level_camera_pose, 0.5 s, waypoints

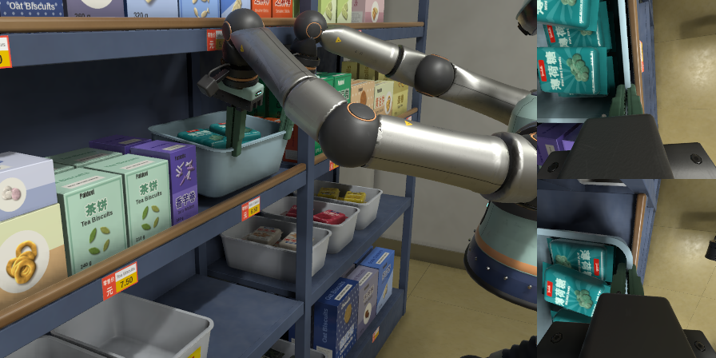R 35 237 1178, -21 97 12, 84 25 -49, 2. L -66 231 1007, -11 94 31, 84 25 -49, 2. Camera 698, 0 28 96, 100 0 0
R509559544479597512584525451002 L484558502489594531584525451002

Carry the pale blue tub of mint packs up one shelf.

R508564545478597512584525451022 L483562502489594531584526452022
